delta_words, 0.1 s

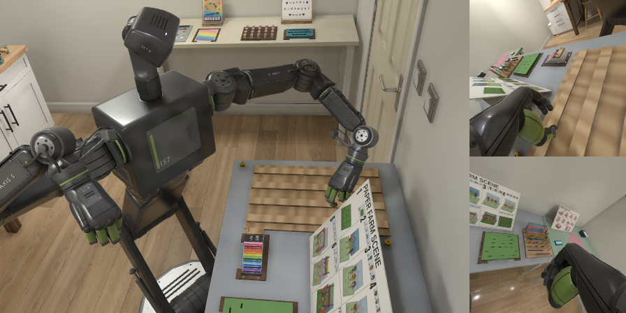R -294 648 566, 0 100 0, 69 0 -72, 0, tips 21 44 80, 18 46 124, 6 44 74, -10 40 66, -22 38 60. L 260 980 972, 0 100 0, 69 0 72, 28, tips 15 -25 124, 24 -69 125, 7 -69 125, -10 -40 66, -21 -39 59. Base. Camera 1069, -5 63 78, 100 7 0

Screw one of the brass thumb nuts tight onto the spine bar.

R right 0 tipaway 0t500500500i499502500m500500500r500500500l500500500 L right 37 down 4 near 4 ccw 12 open 1t500500500i500500500m500500500r500500500l500500500 B500500500
